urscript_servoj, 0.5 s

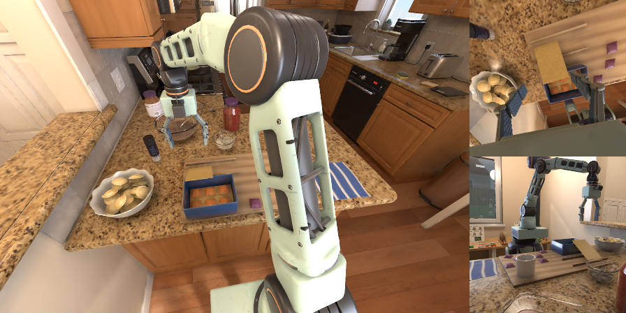R joints -9 27 20 79 -9 75 30, 522 206 1153, -1 0 -100, -2 -100 0, 106. Torso joints 411. Base. Camera 2 122 1553, 72 -12 -68, -16 -99 0
servoj([-0.1508, 0.4750, 0.3494, 1.3875, -0.1534, 1.3136, 0.5244])
rq_move(59)
set_torso([0.411])
set_base([0.000, 0.000, 0.0000])

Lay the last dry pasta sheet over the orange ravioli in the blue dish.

servoj([-0.1442, 0.5892, 0.3477, 1.2865, -0.1363, 1.4092, 0.4817])
rq_move(44)
set_base([0.000, 0.000, -0.0001])
